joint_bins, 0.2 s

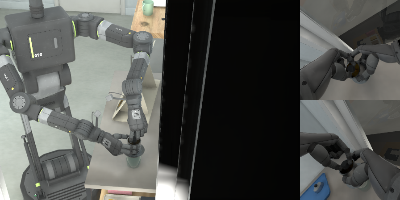R joints 53 -5 -62 45 65 -9 55, 621 202 131, 7 94 -34, 100 -7 0, 52, tips 16 13 124, 24 80 126, 6 81 125, -10 43 56, -22 42 51. L joints 86 38 -96 77 70 -50 33, 621 203 159, -2 1 -100, -97 24 2, 2, tips 1 -34 124, 29 -57 124, 7 -45 70, -10 -42 62, -22 -40 56. Torso joints 381. Base. Camera 1769 -350 1311, -70 38 -60, 46 89 3

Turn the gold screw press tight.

128 128 128 128 127 128 128 100 128 128 128 128 128 128 128 128 128 128 128 128 128 128 128 128 128 128 128 128 128 128 22 130 132 128 126 125 129 128 128 128 128 128 128 128 128 128 128 128 128 128
